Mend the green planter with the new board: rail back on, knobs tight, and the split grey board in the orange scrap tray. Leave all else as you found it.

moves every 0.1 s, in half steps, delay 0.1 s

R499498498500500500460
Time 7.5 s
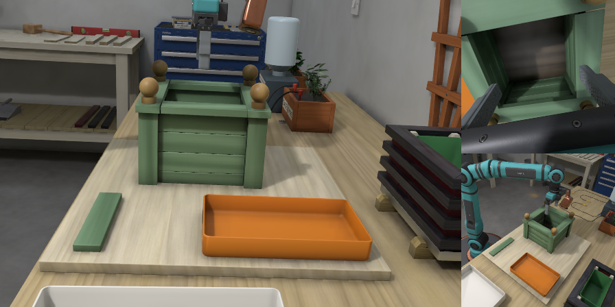C519 R491541507500600500489500599110

R492496489500498500460
R484492475500498500460
R463486448500494500480
R444480419500490500500
R429474396502488499500
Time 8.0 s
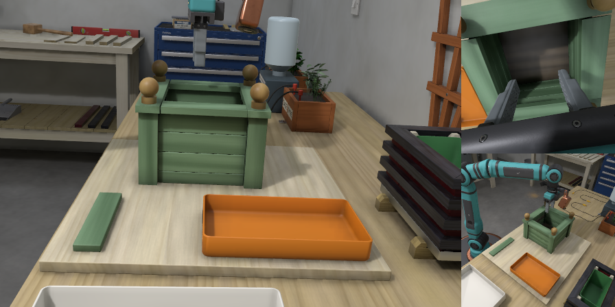C519 R489540503500600500488500599056

R420472383500486500500
R421472382500486500500
R423474388500486500500
R436478405500488500500
R450484430500490500500
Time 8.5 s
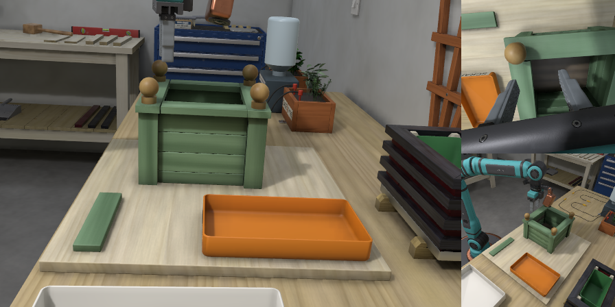C519 R474536482500600501479499598056

R466490455
hold
hold
hold
hold
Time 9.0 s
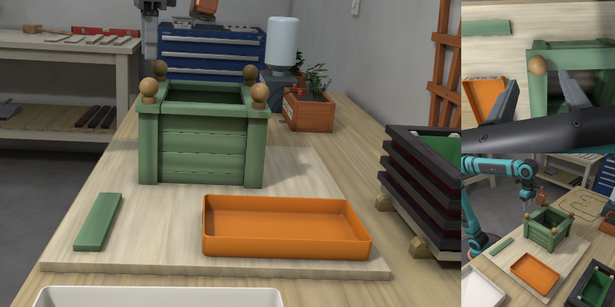C519 R469534475500600500475499597056

R499498498
hold
hold
R498496497
hold
hold
R497496500
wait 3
R497510500500500500492
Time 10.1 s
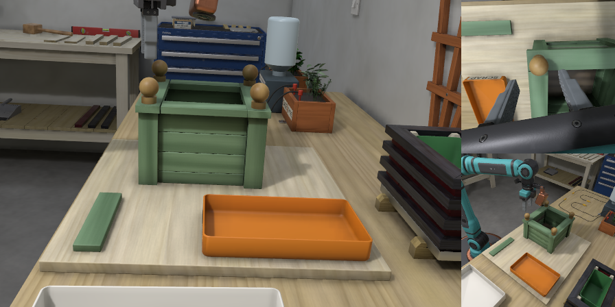C519 R469534474500600500475500597056

R497526500
R497554500
R498576501
R498584501
R497578500
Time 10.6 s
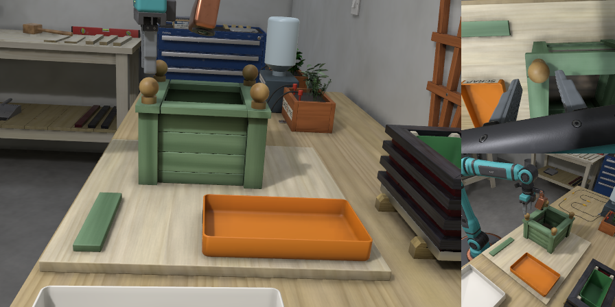C519 R469542474500600500475500597048

R497560500
R497542500
R499524498
hold
hold
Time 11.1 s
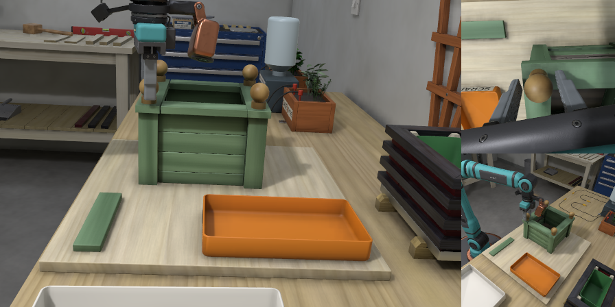C519 R469552475500600500475500597048

hold
R497498500
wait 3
R497498500
hold
hold
R497498500500458500460
R497498500500416500460
R497498500499380498460
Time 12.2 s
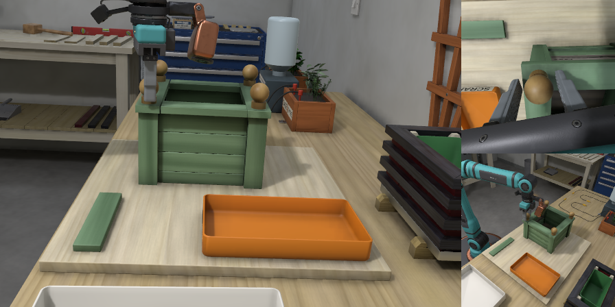C519 R469553475500600500467500594034

R497498500499366498500
R497498500500360500500
R498498501500360500500
R498498501500358500500
R498498501500358500500
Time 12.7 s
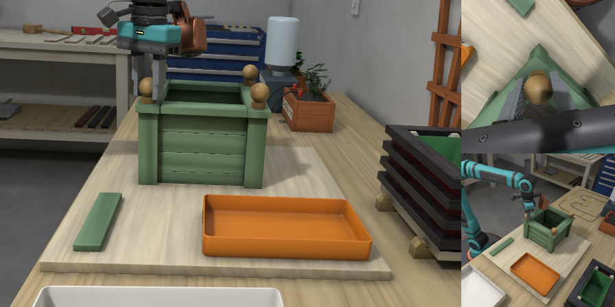C519 R469553474500600500410500543033

R497498502500358500500
R496498501500358500500
R496498501502358499500
R497498500500358500500
R497498500500358500500
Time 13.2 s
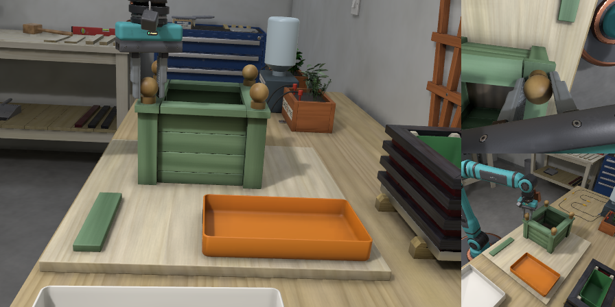C519 R469553475500600500417500444033

R497498500500358500500
R497498500500358500500
R497498500500364500500
R496498498500400500500
R496498498500440500500
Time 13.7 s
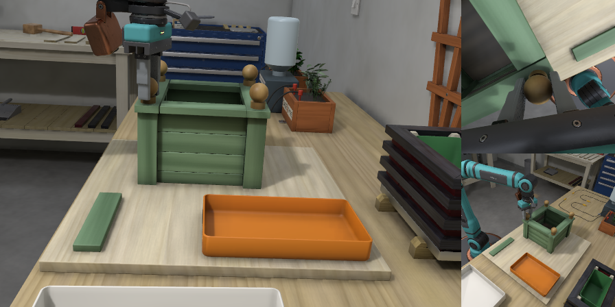C519 R469553475500600500495500400033

hold
R496498498
hold
hold
R496498498500548500511
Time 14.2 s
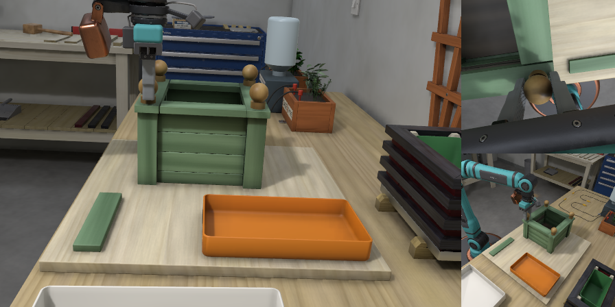C519 R469553475500600500513500401033

R496498498500594500500
R496498498500634500500
R499498498500650500500
R499498498502654499500
R499498498502656499500
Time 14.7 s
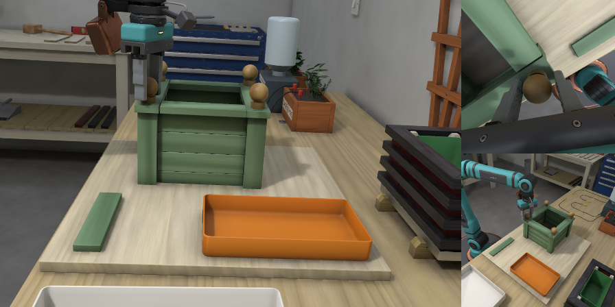C519 R469553475500600499449499414044

R497498500502658499500
R497498500502658499500
R497498500500658500500
R497498500500656500500
R497498500500656500500
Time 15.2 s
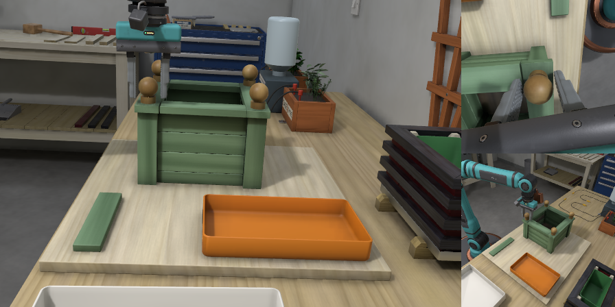C519 R469553475500600500400500501044

R498498501502658499500
R498498501502658499500
R499498498500658500500
R499498498500658500500
R499498498500658500500
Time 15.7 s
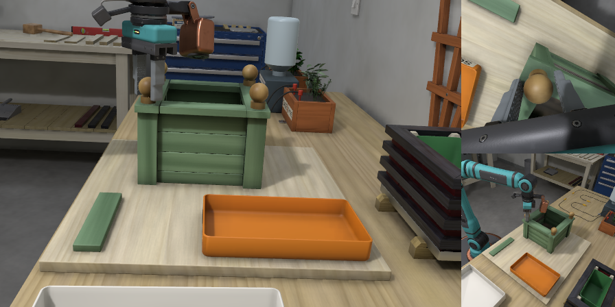C519 R469553475500600500451499587044

R497498500499658498500
R497498500499656498500
R497498500500656500500
R497498500500656500500
R497498500500658500500
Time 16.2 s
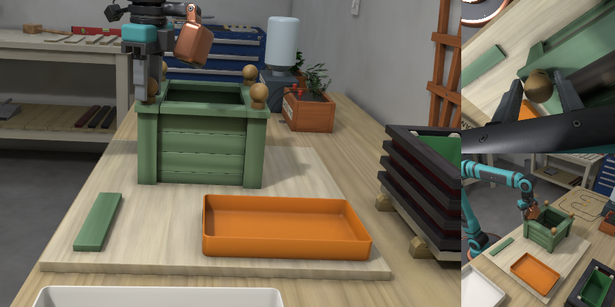C519 R469553475500600500541500591044

R497498500500658500500
R497498500500658500500
R499498498500658500500
R500498500500658500500
R500498500501658502500
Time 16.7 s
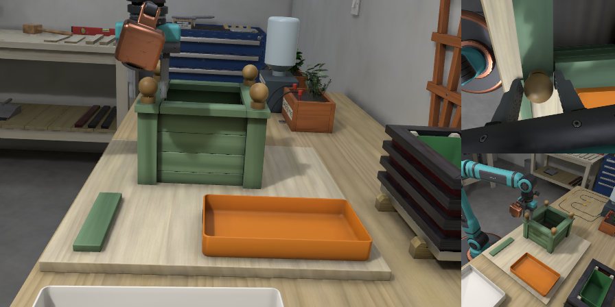C519 R469553475501600500600499500044

R498498501501656502500
R497498500501650502500
R497498500500610500500
R499498498500566500500
hold
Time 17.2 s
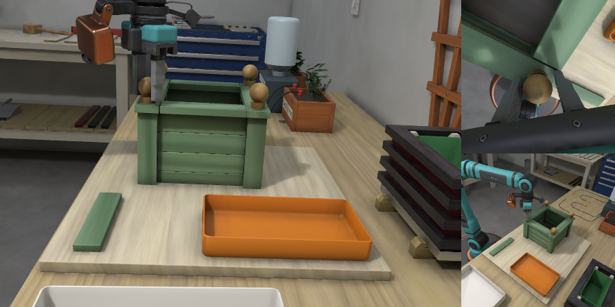C519 R469553475500600500559500419044

hold
hold
hold
R497498500500454500460
R497498500500406500460
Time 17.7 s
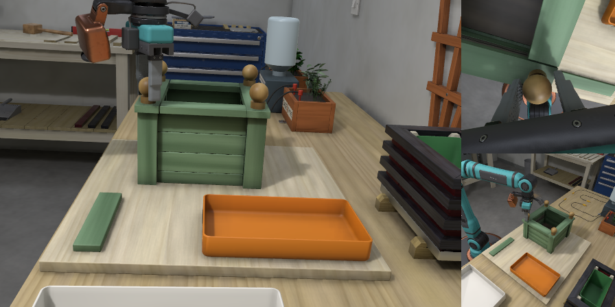C519 R469553475500600500553500415044

R497498500500368500463
R497498500500350500500
R497498500500346500500
R497498500500344500500
R497498500500342500500
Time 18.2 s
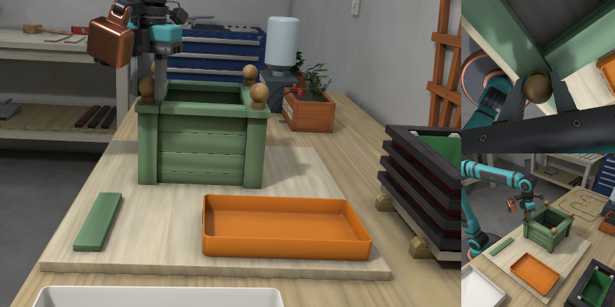C519 R469553475500600500599500485034

R497498500500342500500
R497498500500342500500
R497498500500342500500
R497498500500342500500
R497498500500342500500
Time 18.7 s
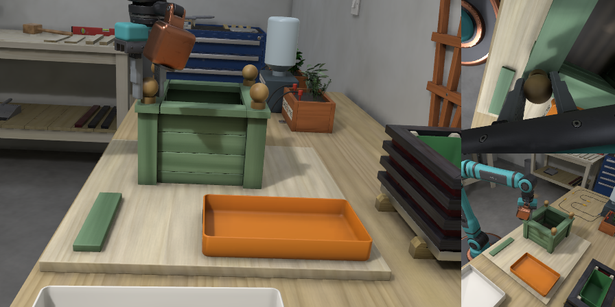C519 R469553475500600500570500571034

R497498500500344500500
R497498500500344500500
R497498500500342500500
R497498500500342500500
R497498500500342500500
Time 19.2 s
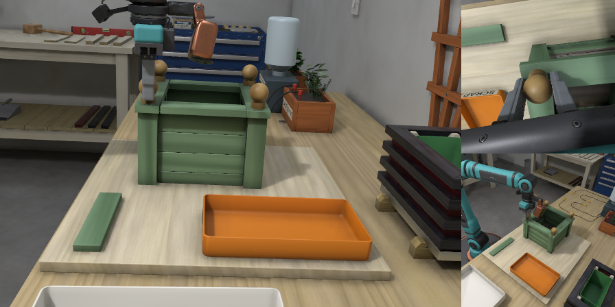C519 R469553475500600500474500597034

R497498500500342500500
R497498500500342500500
R497498500500342500500
R497498500500342500500
R497498500500344500500
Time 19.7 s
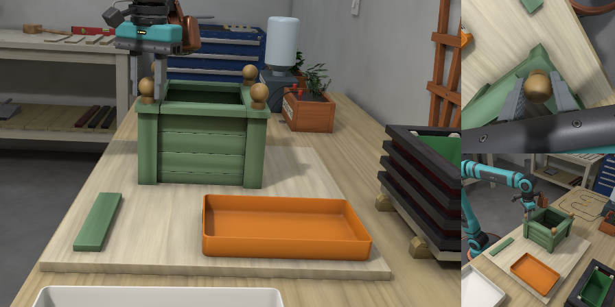C519 R469553475500600500403500526034

R497498500500344500500
R497498500500344500500
R497498500500342500500
R497498500500342500500
R497498500500342500500
